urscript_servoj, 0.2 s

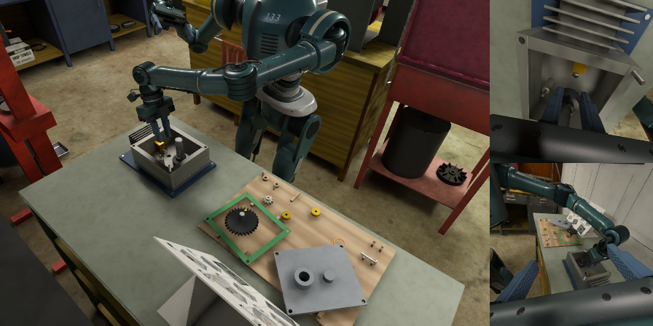R joints -1 43 34 135 -59 82 -57, 307 -212 347, 26 93 -25, 90 -14 41, 110. L joints 84 -4 -96 60 -100 95 -13, 503 -22 113, 2 25 -97, -98 -19 -7, 27. Torso joints 475. Base. Camera 869 782 800, -49 -54 -69, -76 65 3
servoj([-0.0204, 0.7519, 0.5999, 2.3585, -1.0331, 1.4340, -0.9940]) # right
rq_move(0) # right
servoj([1.4638, -0.0733, -1.6738, 1.0545, -1.7418, 1.6571, -0.2350]) # left
rq_move(193) # left
set_torso([0.475])
set_base([0.000, 0.000, 0.0000])

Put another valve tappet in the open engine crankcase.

servoj([-0.0196, 0.7528, 0.5988, 2.3595, -1.0339, 1.4330, -0.9926]) # right
servoj([1.5681, -0.0060, -1.6600, 1.2330, -1.7560, 1.7145, -0.1472]) # left
